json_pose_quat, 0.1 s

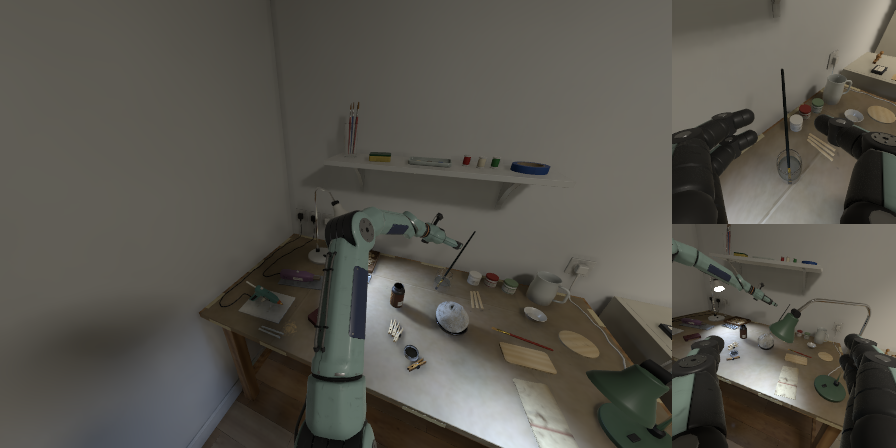R 472 -85 389, 46 88 -12, 89 -46 7, 152, tips 0 -92 177, 15 90 178, -15 90 178. L 767 675 290, 90 5 -44, 6 -100 0, 76, tips 0 51 173, 15 -47 173, -15 -47 173. Camera 4 85 784, 33 83 -45, 93 -38 0
{"right": {"position": [0.472, -0.085, 0.389], "rotation": [0.320, -0.627, -0.411, -0.579], "gripper": 0.152, "thumb": [0.000, -0.092, 0.177], "index": [0.015, 0.090, 0.178], "middle": [-0.015, 0.090, 0.178]}, "left": {"position": [0.767, 0.675, 0.290], "rotation": [0.015, -0.848, -0.024, -0.530], "gripper": 0.076, "thumb": [0.000, 0.051, 0.173], "index": [0.015, -0.047, 0.173], "middle": [-0.015, -0.047, 0.173]}}

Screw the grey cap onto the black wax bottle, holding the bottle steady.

{"left": {"gripper": 0.144, "thumb": [0.000, 0.088, 0.178], "index": [0.015, -0.083, 0.180], "middle": [-0.015, -0.084, 0.180]}}
